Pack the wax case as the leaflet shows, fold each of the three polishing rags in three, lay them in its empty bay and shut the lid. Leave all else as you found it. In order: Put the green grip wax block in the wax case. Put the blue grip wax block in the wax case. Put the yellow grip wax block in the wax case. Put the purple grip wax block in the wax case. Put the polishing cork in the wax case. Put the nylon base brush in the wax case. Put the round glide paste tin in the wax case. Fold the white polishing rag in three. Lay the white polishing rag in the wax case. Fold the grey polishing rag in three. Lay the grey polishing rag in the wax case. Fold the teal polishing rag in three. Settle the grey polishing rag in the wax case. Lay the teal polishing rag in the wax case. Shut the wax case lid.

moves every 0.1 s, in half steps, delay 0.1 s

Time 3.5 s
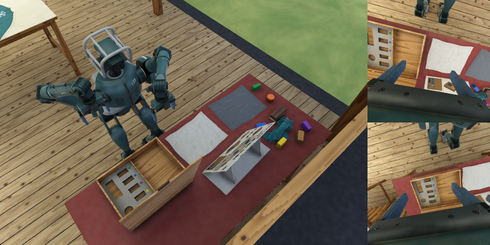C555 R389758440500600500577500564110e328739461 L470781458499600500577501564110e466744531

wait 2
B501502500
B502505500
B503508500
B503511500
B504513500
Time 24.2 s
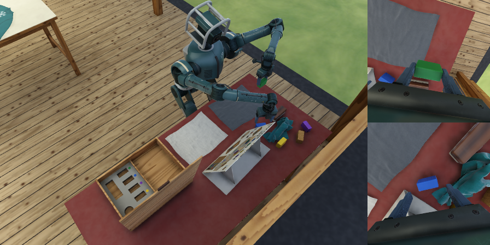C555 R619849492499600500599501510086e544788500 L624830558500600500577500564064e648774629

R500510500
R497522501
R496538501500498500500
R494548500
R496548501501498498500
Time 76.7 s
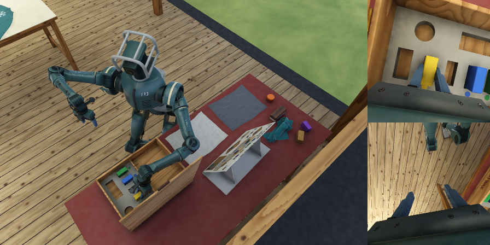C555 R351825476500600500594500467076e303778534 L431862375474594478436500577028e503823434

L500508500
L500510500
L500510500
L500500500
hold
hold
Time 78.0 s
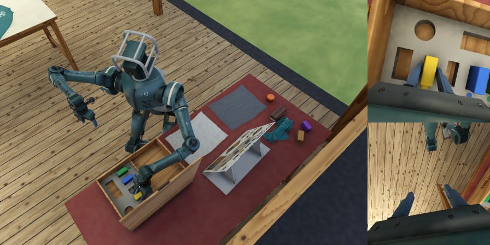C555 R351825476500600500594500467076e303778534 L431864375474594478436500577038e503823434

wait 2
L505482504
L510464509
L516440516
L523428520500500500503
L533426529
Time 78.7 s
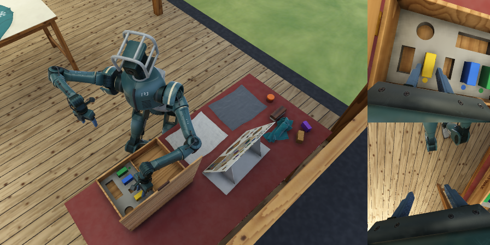C555 R351825476500600500594500467076e303778534 L434855378474594478436500577038e505821434

L541436536502498501503
L549448545
L553454550500500500500
L557456553
L553456552500500500503
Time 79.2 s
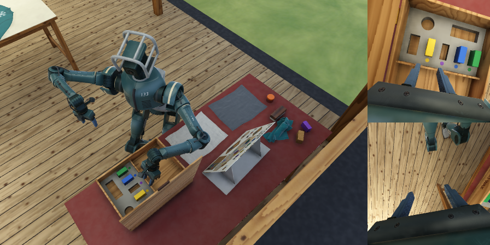C555 R351825476500600500594500467076e303778534 L446839389473594477435500576042e517815438

L548462547
L542468540
L529476528
L519484519
L510492509
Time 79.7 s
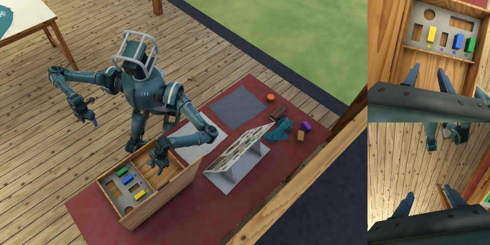C555 R351825476500600500594500467076e303778534 L456830399473594478435500576045e529811445

hold
hold
hold
B498501500
B493504500
B485508500
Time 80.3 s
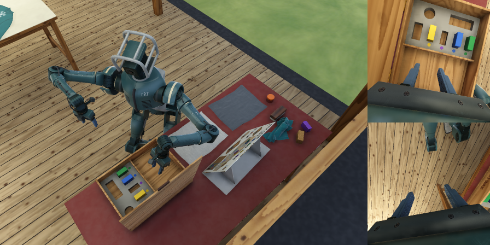C555 R351825477500600500594500467076e303778534 L457830400474594478435500576045e529811445

B477513500
B469518500
B462522500
B456525500
B451528500
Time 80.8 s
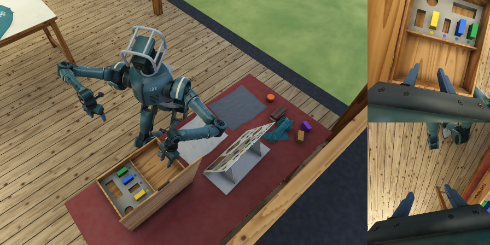C555 R367825489500600500594500467076e318778547 L472830413474594478435500576045e545811458

B446531500
B442533500
B439534500
B438535500
B437536500
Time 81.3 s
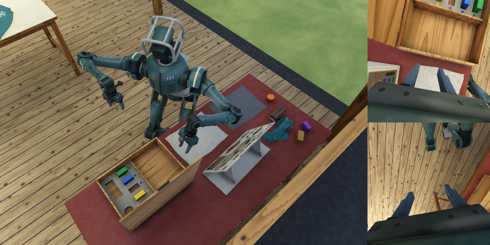C555 R390825510500600500594500467076e339778565 L496830433473594478435500576045e566811476

B437536500
B439535500
B441533500
B444532500
B449529500
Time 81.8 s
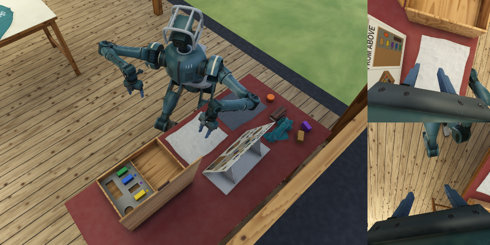C555 R421825536500600500594500467076e373778593 L527830459473594478435500576045e599811505

B454526500
B460522500
B467519500
B474515500
B482510500
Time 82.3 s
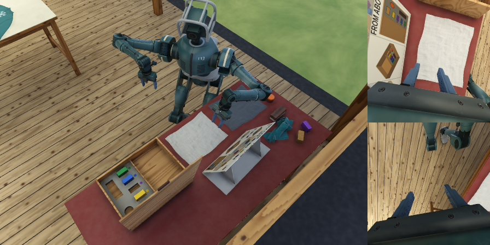C555 R438825550500600500594500467076e388778606 L544830473473594478435500576045e615811518

B490505500
hold
hold
hold
hold
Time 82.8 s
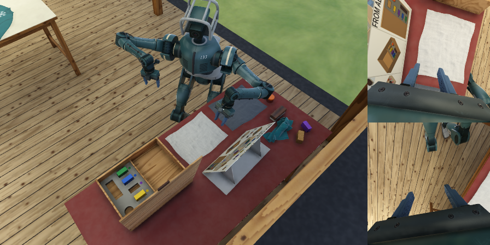C555 R441825553500600500594500467076e392778610 L547830476474594478435500576045e619811522

hold
L518500510500496500500
L538498518498490499500
L564498531497484501500
L578498539497482501500
